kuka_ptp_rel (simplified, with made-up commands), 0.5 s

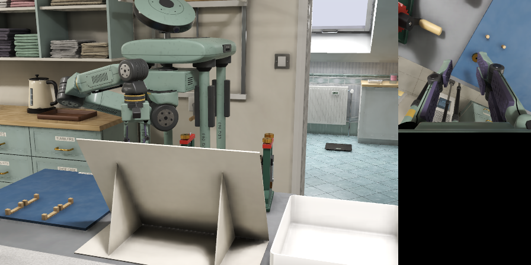R joints 49 107 -66 116 -64 103 42, 607 86 1003, 1 0 -100, 51 -86 0, 40. Torso joints 618. Base. Camera 1814 730 1358, -92 -33 -22, -34 94 -1

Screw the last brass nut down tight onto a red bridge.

PTP_REL {A1 8.15, A2 -4.56, A3 -7.41, A4 7.91, A5 -6.61, A6 -6.35, A7 -35.31}
SET_torso({t1 -0.9})
